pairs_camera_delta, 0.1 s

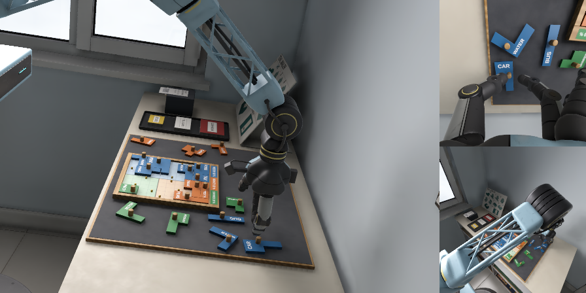R 89 179 1227, -16 88 46, -2 -46 89, 20, tips 0 -22 176, 30 125 157, 0 20 178, -30 125 157. Base. Camera 706, 15 -91 -39

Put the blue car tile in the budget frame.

position x=+8 y=+12 z=-3 rotation rx=-0.1 ry=+0.9 rz=-0.2 grip=+1 thumb thumb_x=+0 thumb_y=+0 thumb_z=+0 index index_x=+0 index_y=+0 index_z=+0 middle middle_x=+0 middle_y=+0 middle_z=+0 ring ring_x=+0 ring_y=+0 ring_z=+0 | base forward=+0 left=+0 turn_left=+0.0
